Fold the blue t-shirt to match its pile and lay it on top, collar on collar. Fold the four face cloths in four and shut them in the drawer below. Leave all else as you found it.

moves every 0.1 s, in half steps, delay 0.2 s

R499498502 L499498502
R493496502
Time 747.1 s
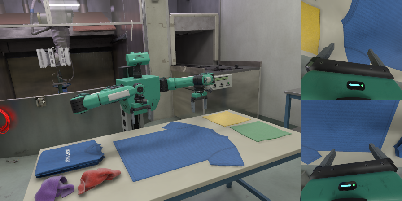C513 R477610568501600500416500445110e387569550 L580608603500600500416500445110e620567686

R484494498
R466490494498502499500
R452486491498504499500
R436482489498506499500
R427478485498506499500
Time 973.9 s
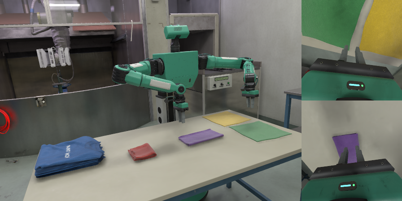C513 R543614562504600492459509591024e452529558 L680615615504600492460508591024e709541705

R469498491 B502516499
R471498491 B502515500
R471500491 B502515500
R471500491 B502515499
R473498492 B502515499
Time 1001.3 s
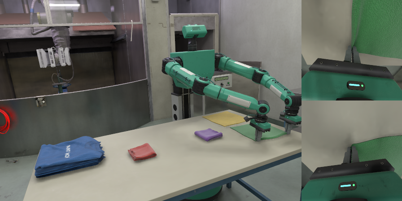C513 R654644539498600509470491595004e576560575 L711644557497600508470492595004e706562642

hold
R497496503496500500500 L498496506
R496490505494500500500 L497488507496500499500
R494478511493500497500 L498476512493500497500e531484520
R494466517491500496500 L496464518489500496500
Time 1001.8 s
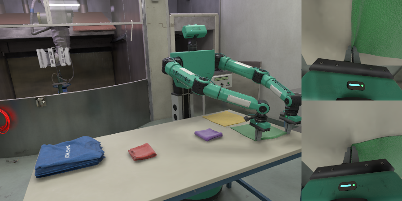C513 R654643540498600506470493595004e574559574 L711643557498600507471493595004e708562643

R493456523486500497500 L493456525487500495500
R494452528484500496500 L493454529486498497500
R494452532487500495500 L494454532486498497500
R494456534489500496500 L494456534489500496500
R492458538491500496500 L492458538489500496500
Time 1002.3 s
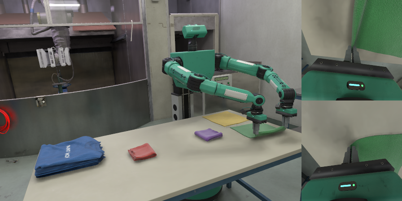C513 R653633546502600494470506595004e564551568 L710632563502600495470506595004e723555656

R493460540491500496500 L493460540490500498500
R493464542489500496500 L492466544490500498500
R491474548488498498500 L489472547489500496500e530482545
R486484548486500497500 L488484549487500495500
R483494549485500494500 L485496550484500496500
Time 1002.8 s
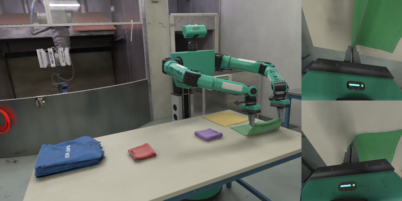C513 R652623557505599484470517594004e559544565 L708623574505599484470516594004e733550670

R483502549483500494500 L483504551484500496500
R482504549482500496500 L483504549483500494500
R482504547482500496500e506492500 L484504547481500493500
R483506545481500495500e510494502 L483506545481500495500
R484508541481500495500e509508504 L484508541481500495500
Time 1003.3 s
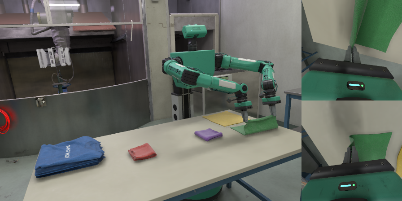C513 R648624570510595469472533590004e557541564 L704624587510595469471532590004e739551685

R486510537479500492500e513512505 L486510537479500492500
R487514534479500492500 L487514534479500492500
R488514532479500494500 L488516532479500494500
R488518532479500494500 L488516532479500494500
R488518532479500494500 L488518532479500492500
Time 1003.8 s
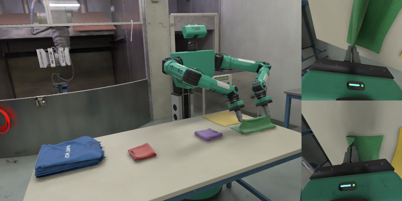C513 R645627579515586452474551582004e560544565 L701627597515586452474550582004e742555698

R486520531479500494500 L488518532479500492500
R486522531479500494500 L488520532479500494500
R487526534479500492500 L488524532479500494500
R488526532479500492500 L488526532479500492500
R489524528481500495500 L489524530481500493500
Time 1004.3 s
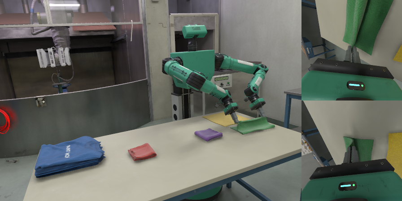C513 R642633588521574436478567571003e567551569 L698633606520575437477567571004e741561709

R491522524484500496500 L488522525482502496500
R491518518489502496500 L493516519487500495500
R493512512493502497500 L495512513493500497500
R495506507496500499500 L496504505496500499500
hold
